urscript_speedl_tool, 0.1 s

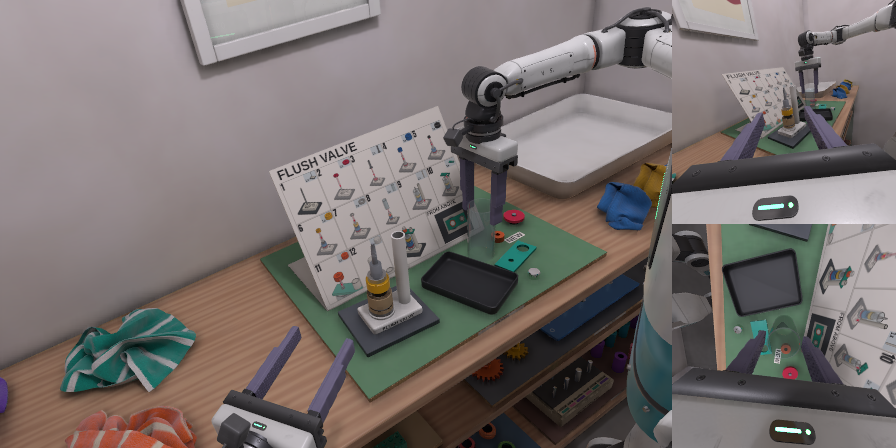R 217 557 825, 0 100 -1, -50 1 87, 68. L -102 506 464, 42 0 91, 91 0 -42, 75. Base. Camera 682, -9 55 83, 99 15 0

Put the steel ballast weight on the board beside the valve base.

speedl(in_tool([0.000, 0.000, -0.045, 0.00, 0.00, 0.00]), a=5) # right
rq_move(120) # right
speedl(in_tool([0.000, 0.000, 0.000, 0.00, 0.00, 0.00]), a=5) # left
rq_move(106) # left
set_base([0.000, 0.000, 0.00])
